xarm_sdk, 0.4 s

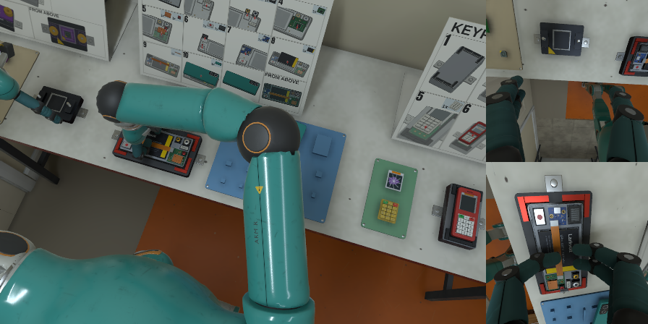R 432 146 888, 13 0 -99, 99 -1 13, 15, tips 0 -17 130, 12 15 131, -12 15 131. L 380 393 990, 1 -1 -100, 0 -100 1, 126, tips 0 75 145, 12 -74 147, -12 -74 147. Base. Camera 134 -175 1794, 31 10 -94, 29 -96 -1
right.set_servo_cartesian([431.7, 146.1, 888.5, 172.5, -0.1, 89.4])
right.set_gripper_position(101)
right.move_thumb(0.0, -16.8, 129.8)
right.move_index(11.5, 15.2, 131.0)
right.move_middle(-11.5, 15.4, 130.9)
left.set_servo_cartesian([379.8, 392.7, 989.7, 179.4, -0.4, 0.0])
left.set_gripper_position(850)
left.move_thumb(0.0, 75.1, 145.4)
left.move_index(11.5, -74.0, 146.6)
left.move_middle(-11.5, -74.0, 146.6)
base.move(0.0, 0.0, 0.0)

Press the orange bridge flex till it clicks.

right.set_servo_cartesian([433.8, 140.6, 881.5, 170.9, -0.1, 89.4])
right.set_gripper_position(100)
right.move_thumb(0.0, -15.9, 129.7)
right.move_index(11.5, 15.7, 131.0)
left.set_servo_cartesian([379.8, 392.5, 990.5, 179.5, -0.4, 0.0])
base.move(0.0, -0.1, 0.0)
